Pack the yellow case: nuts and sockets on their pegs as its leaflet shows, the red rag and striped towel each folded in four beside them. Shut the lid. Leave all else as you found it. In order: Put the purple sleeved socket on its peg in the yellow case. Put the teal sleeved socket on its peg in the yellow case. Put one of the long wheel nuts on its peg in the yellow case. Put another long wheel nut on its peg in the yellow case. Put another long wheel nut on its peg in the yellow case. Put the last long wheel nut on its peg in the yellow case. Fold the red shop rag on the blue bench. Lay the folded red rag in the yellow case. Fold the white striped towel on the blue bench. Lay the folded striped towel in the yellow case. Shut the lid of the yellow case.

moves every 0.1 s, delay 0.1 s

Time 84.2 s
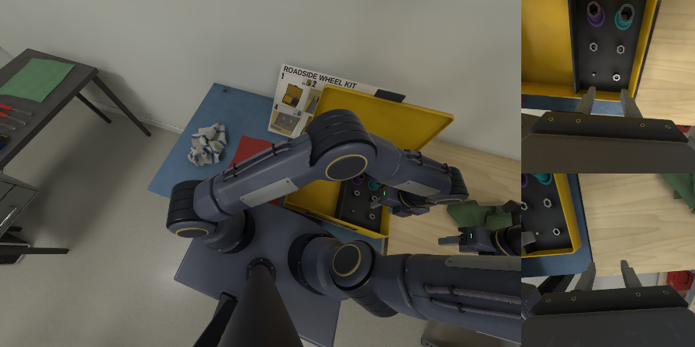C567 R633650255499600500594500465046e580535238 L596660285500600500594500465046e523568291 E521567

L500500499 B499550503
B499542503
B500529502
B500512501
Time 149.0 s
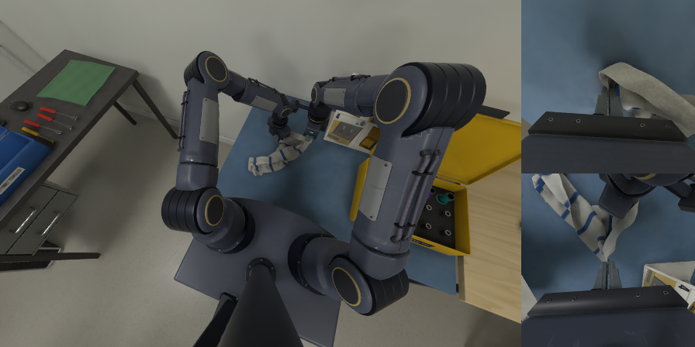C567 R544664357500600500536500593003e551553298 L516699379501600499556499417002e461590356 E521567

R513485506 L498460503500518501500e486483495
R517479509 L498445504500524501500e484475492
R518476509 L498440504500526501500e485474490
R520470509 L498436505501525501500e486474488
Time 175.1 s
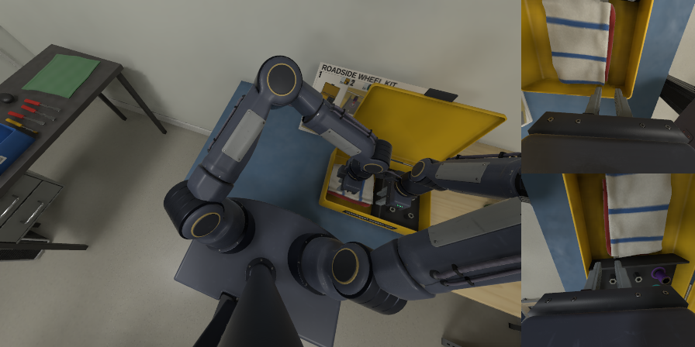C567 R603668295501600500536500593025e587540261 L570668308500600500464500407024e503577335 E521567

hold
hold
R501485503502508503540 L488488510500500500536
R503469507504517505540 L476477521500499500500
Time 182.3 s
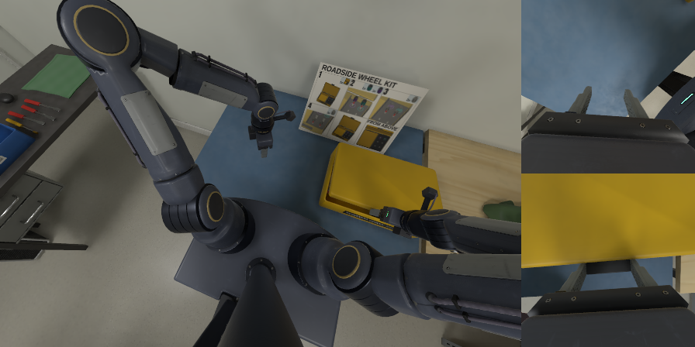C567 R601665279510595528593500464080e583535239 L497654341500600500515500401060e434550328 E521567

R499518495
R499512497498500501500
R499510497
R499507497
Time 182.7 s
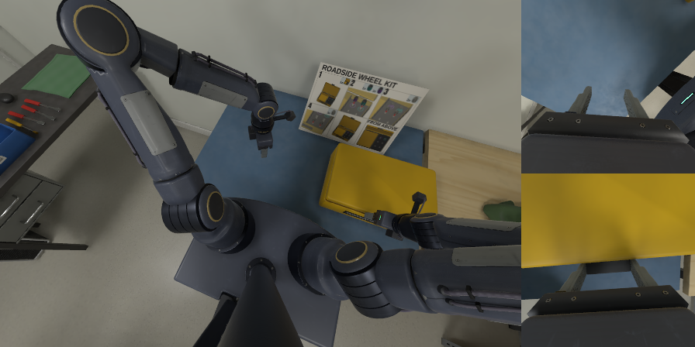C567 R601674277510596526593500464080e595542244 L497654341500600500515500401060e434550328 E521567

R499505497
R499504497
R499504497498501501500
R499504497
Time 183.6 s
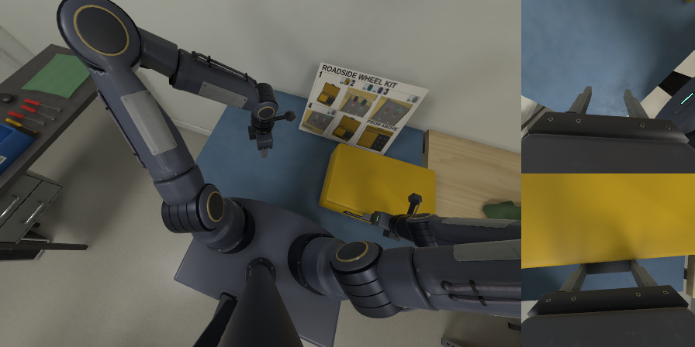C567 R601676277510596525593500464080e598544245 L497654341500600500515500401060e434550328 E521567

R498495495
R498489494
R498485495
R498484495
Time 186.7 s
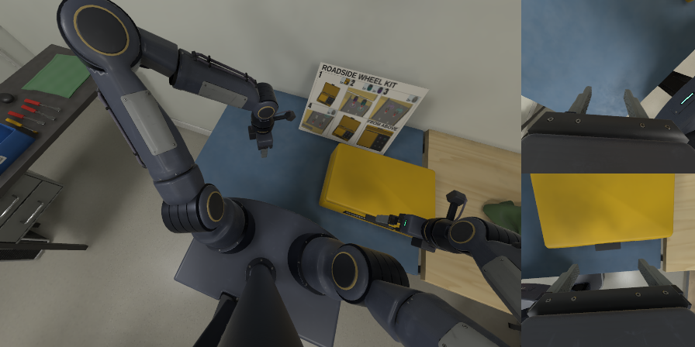C567 R598646269509597524593500464110e567540199 L497654341500600500515500401060e434550328 E521567

done
